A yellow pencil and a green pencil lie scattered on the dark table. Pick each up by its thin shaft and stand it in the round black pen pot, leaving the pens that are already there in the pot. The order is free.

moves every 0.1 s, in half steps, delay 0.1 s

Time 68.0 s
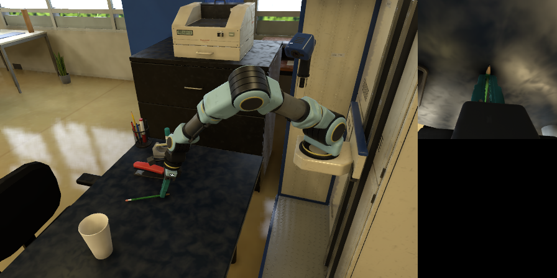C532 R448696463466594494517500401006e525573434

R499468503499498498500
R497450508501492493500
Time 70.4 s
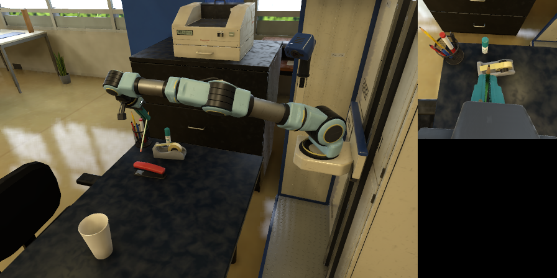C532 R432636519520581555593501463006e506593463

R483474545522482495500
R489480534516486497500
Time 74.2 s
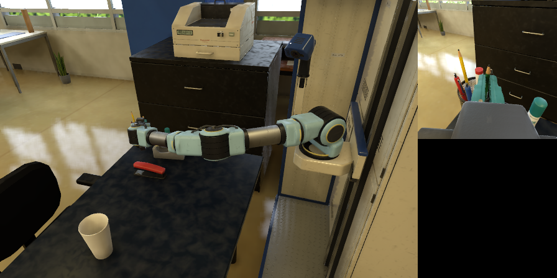C532 R418660556488527596599508510006e502627450

hold
hold
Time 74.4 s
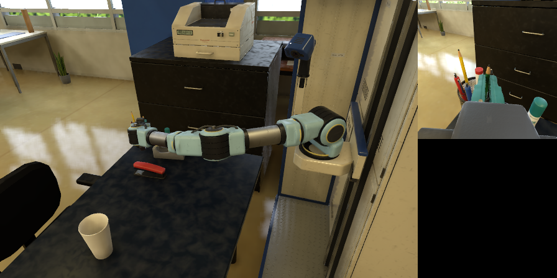C532 R418660555488527596599508510009e502627450

hold
hold
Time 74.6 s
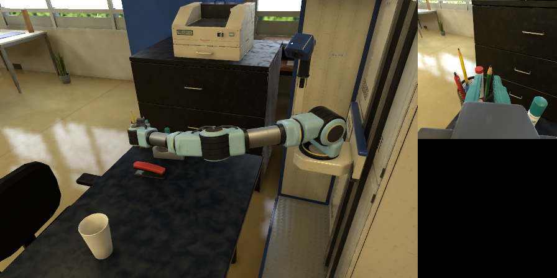C532 R418660555488527596599508510019e502627449

R503496497
R507494490
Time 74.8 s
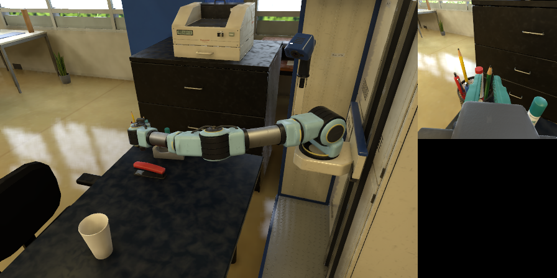C532 R418660555488527596599508510019e502627450

R507494486
R505492482
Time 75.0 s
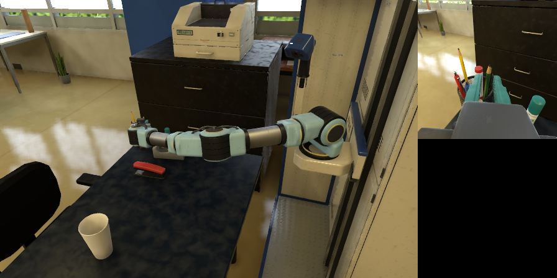C532 R419660554488527596599508510019e502626448

R504484474
R505474467
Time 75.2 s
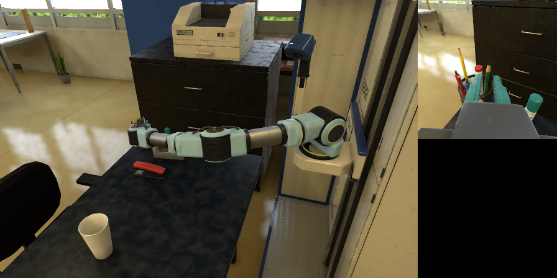C532 R419659552488527596599508510019e503626447

R508460459
R508446448500500500529
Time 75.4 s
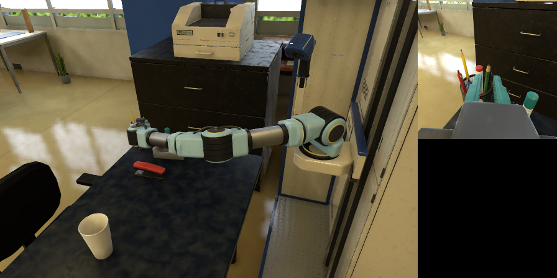C532 R420656548488527596599508510019e504624444

R509442441
R509446437500500500540
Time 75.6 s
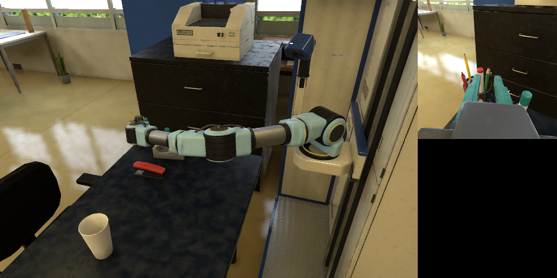C532 R421650542488527596599508510027e505620439

R510456439500500500540
R507466447500500500540
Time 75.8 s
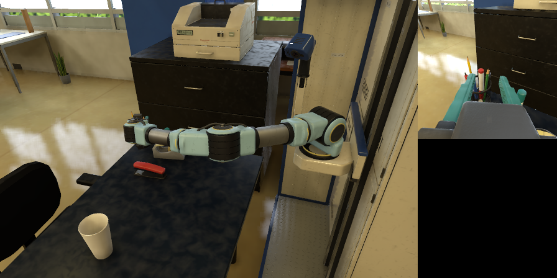C532 R421645535488527595599508511045e508616434

R507476462500502500500
R504484474
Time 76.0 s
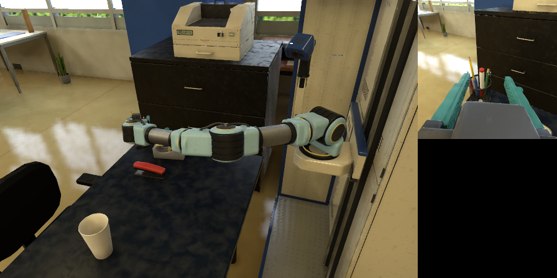C532 R422642530488527595599508510063e510614430

R502492486
hold
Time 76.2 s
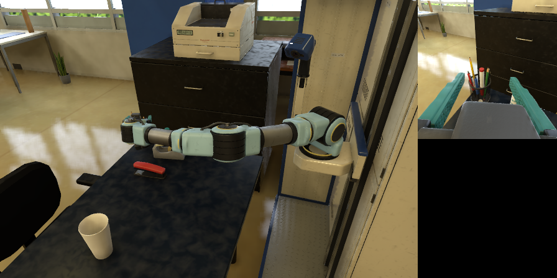C532 R422641527488527596599508510080e511613429

hold
hold
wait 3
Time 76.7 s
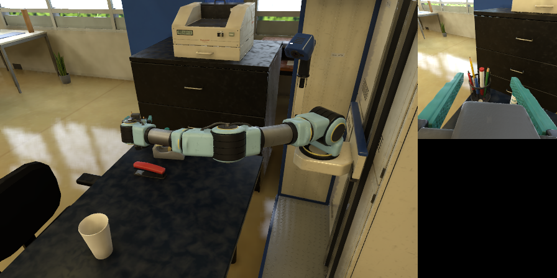C532 R422641527488527596599508510080e511613429

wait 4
R502498504
hold
R503498501
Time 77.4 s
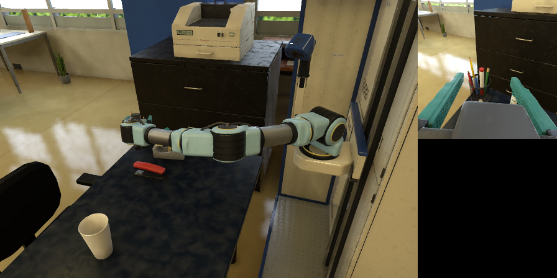C532 R422641528488527596599508510080e511613429

hold
hold
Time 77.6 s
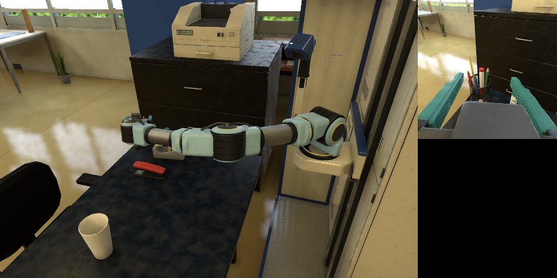C532 R423641527488527596599508510080e511613429

hold
hold
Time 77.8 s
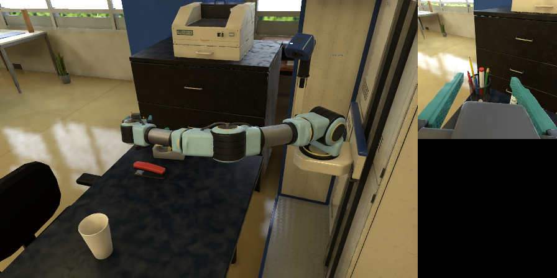C532 R423641527488527596599508510080e511613429

hold
hold
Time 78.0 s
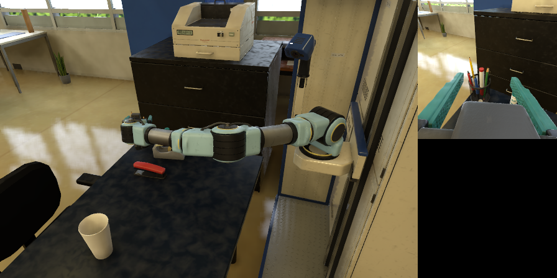C532 R423641527488527596599508510080e511613429

done
